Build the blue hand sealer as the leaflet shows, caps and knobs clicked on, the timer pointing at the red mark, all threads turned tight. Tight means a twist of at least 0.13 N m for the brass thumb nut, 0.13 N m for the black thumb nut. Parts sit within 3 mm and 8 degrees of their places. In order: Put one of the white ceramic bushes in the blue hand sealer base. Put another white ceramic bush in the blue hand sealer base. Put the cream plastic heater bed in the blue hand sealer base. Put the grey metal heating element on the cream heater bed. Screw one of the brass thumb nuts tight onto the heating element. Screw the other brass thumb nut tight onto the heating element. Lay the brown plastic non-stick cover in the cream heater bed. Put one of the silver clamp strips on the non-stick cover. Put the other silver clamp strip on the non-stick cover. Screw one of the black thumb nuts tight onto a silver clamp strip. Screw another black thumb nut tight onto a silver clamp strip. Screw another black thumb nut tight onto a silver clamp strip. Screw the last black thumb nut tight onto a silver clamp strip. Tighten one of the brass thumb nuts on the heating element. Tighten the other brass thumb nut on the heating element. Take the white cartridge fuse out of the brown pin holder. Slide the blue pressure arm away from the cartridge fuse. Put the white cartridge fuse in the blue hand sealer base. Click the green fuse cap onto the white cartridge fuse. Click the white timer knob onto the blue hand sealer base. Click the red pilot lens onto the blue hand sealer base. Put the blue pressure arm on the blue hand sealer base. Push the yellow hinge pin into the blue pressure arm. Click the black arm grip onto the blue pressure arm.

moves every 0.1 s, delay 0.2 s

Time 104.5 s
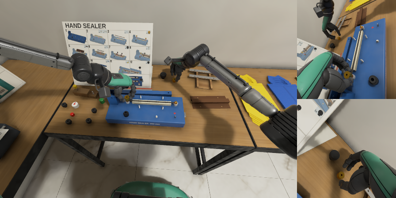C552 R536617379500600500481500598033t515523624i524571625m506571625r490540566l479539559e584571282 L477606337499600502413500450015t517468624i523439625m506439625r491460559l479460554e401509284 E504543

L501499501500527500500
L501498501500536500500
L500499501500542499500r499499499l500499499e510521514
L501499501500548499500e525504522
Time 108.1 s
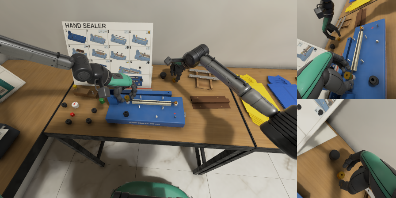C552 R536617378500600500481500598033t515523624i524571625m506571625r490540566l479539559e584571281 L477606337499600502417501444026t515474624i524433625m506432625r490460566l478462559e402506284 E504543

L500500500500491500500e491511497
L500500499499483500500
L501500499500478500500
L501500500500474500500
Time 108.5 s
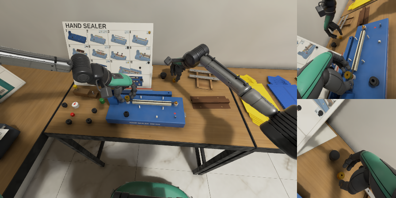C552 R536617379500600500481500598033t515523624i524571625m506571625r490540566l479539559e584571281 L477606337499600502424500435026t515474624i524433625m506432625r490460566l478462559e397513282 E504543

L500499500500466500500e502507505
L500499500500460500500t500497500i500502500m500503500e516495513
L502499501501456500500t500496500i500503500m500504500
L502498501501467500500t500496500i500503500m500504500
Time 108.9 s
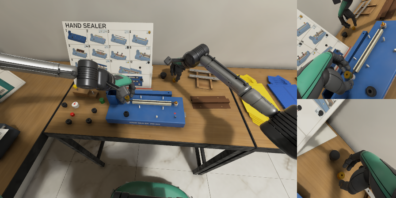C552 R537617378501600500481500598033t515523624i524571625m506571625r490540566l479539559e584571281 L477605336499600501462501408025t515473624i524433625m506433625r490460566l478462559e399515284 E504543

L501500499500502500500t500496500i500504500m500504500
L499500499499535500500t500501500m500504500
L498501499499549500500t500502500i500504500m500499500
L499500499500548500500t500497499i500499500m500500499
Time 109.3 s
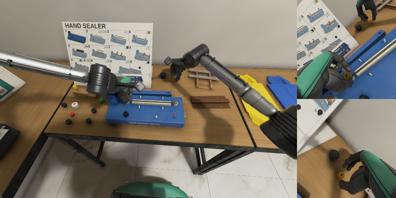C552 R536617378500600500481500598033t515523624i524571625m506571625r490540566l479539559e584571281 L477606337499600501466501406018t516470624i524438625m506437625r490460566l478462559e400515285 E504543

L500499500500536500500t500492498i499501499m500503499r500500498l501499498e522464501
L501499500500523499500t501488497i499504498m500506498r500500497l501499497
L500498502501514499500e527473504
L500498503501512500500i500502500r500500497l501500497
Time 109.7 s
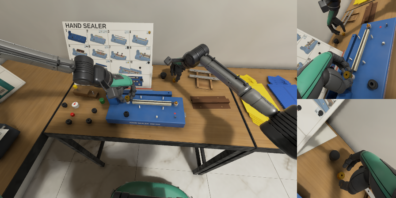C552 R536617379500600500481500598033t515523624i524571625m506571625r490540566l479539559e584571281 L477606336499600501423500436015t516469624i523439624m506437625r490460564l479461558e406502285 E504543

L500499502501513500500t499490497r500500497
L500498500500514499500r500500497l500500498
L500498500500513500500t497489497m500502499r500500497l500500498
L501499501500513500500m500503499l500500498
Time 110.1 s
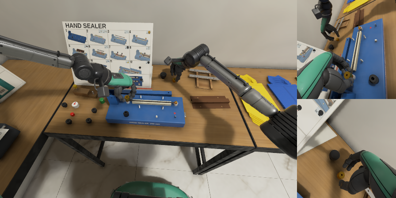C552 R537617379501600500481500598033t515523624i524571625m506571625r490540566l479539559e584571281 L477606337499600502413500451015t517469624i524439625m506439624r490460561l479461555e401510284 E504543

L501499500500521500500t497490497r500499497l500499498
L501498501500532500500
L500498501499540500500l500499499e505526511
L500499501499546500500r499499499l500499499e521508520
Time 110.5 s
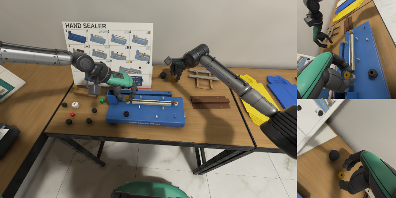C552 R537617379500600500481500598033t515523624i524571625m506571625r490540566l479539559e584571282 L477606337498600502402499479015t517469624i524439625m506439625r491459557l479460552e396522284 E504543

L501499500499551500500t498492498m500502499e533499526
L502498500500554500500t500498500i500501500m500501500r500499500e541497528
L501499499499552499500t500501500i500500499m500499500r501501501l500501501e544497526
L501499499499534500500t500501500i500499500
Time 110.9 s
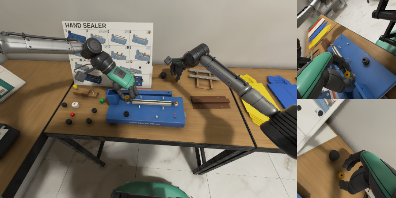C552 R537617379500600500481500598033t515523624i524571625m506571625r490540566l479539559e584571281 L477606337499600503411498546016t516469624i524439625m506439625r490458557l478459551e407523293 E504543

Lt499501500i500498500m500497500
Lt499501499i500497500m500497500
Lt499502499m500497500
hold
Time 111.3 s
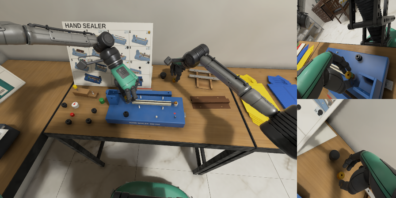C552 R536617378500600500481500598033t515523624i524571625m506571625r490540566l479539559e584571281 L477606337500600502429498570021t517472624i524436625m506436625r491459558l478460552e415523297 E504543

hold
L499500500500479500500i500499500m500499500r500501502l500500502
L499500500500457500500t499500501i500498501r499500504l501501504
L498499499500446499500m500499501r499501504l500501503e466483476
